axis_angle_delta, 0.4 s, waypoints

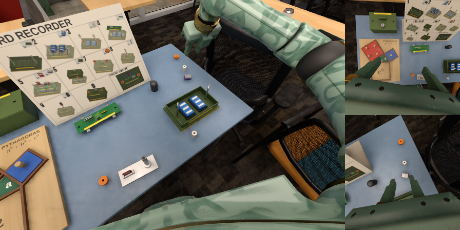R 637 -204 154, 38 7 -92, 16 -99 -1, 36. L 368 330 363, 34 5 -94, 14 -99 0, 110. Base. Camera 173 -16 468, 53 -13 -84, -23 -97 0

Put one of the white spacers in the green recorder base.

right position: 6.2 0.0 -9.5; rotation: -0.08 -0.01 -1.00 3.9
left position: 0.0 0.0 0.0; rotation: -0.75 0.60 -0.26 0.1
base: 0.0 0.0 0.0
